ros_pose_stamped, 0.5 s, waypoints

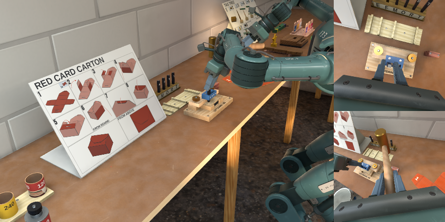R 435 -33 198, 66 34 -67, 46 -89 0, 23. L 477 185 106, 37 -5 -93, -11 -99 0, 22. Base. Camera 38 1268 613, 45 -76 -47, -87 -49 -4
right_pose: {position: {x: 0.4348, y: -0.0326, z: 0.1984}, orientation: {x: -0.888, y: -0.217, z: -0.393, w: 0.096}}
right_gripper: {position: 0.0228}
left_pose: {position: {x: 0.4770, y: 0.1853, z: 0.1060}, orientation: {x: 0.980, y: -0.056, z: 0.188, w: 0.013}}
left_gripper: {position: 0.0225}
base: {forward: 0.0000, left: 0.0000, turn_left: 0.000}

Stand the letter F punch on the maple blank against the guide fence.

right_pose: {position: {x: 0.4279, y: -0.0119, z: 0.2049}, orientation: {x: -0.884, y: -0.216, z: -0.403, w: 0.098}}
right_gripper: {position: 0.0000}
left_pose: {position: {x: 0.4806, y: 0.2158, z: 0.1380}, orientation: {x: 0.980, y: -0.060, z: 0.191, w: 0.014}}
base: {forward: 0.0001, left: 0.0003, turn_left: 0.000}
